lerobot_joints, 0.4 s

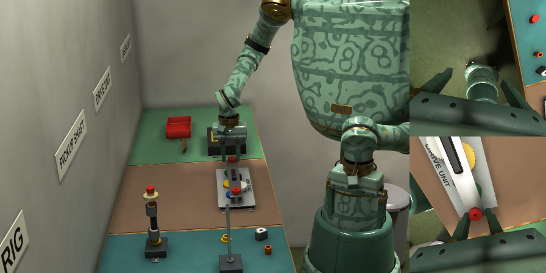R joints -48 35 9 121 55 -84 6, 118 -387 59, 0 1 -100, 49 -87 -1, 36. L joints 13 -2 -18 97 55 -139 71, 388 136 125, 0 0 -100, 0 -100 0, 110. Torso joints 491. Base. Camera 1496 508 808, -75 -54 -38, -57 82 -6
{"right_j1.pos": -48.1, "right_j2.pos": 34.7, "right_j3.pos": 9.2, "right_j4.pos": 120.9, "right_j5.pos": 55.4, "right_j6.pos": -84.1, "right_j7.pos": 5.8, "right_grip.pos": 33, "left_j1.pos": 13.0, "left_j2.pos": -1.7, "left_j3.pos": -17.6, "left_j4.pos": 97.1, "left_j5.pos": 55.0, "left_j6.pos": -138.8, "left_j7.pos": 71.3, "left_grip.pos": 100, "t1.pos": 491.4, "forward.pos": 0.0, "left.pos": 0.0, "turn_left.pos": 0.0}

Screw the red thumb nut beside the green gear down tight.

{"right_j1.pos": -44.3, "right_j2.pos": 21.5, "right_j3.pos": 16.4, "right_j4.pos": 120.3, "right_j5.pos": 55.5, "right_j6.pos": -93.1, "right_j7.pos": 40.1, "right_grip.pos": 0, "left_j1.pos": 13.2, "left_j2.pos": -1.7, "left_j3.pos": -17.8, "left_j4.pos": 96.7, "left_j5.pos": 54.8, "left_j6.pos": -138.5, "left_j7.pos": 71.3, "left_grip.pos": 100, "t1.pos": 492.2, "forward.pos": 0.0, "left.pos": 0.0, "turn_left.pos": 0.0}
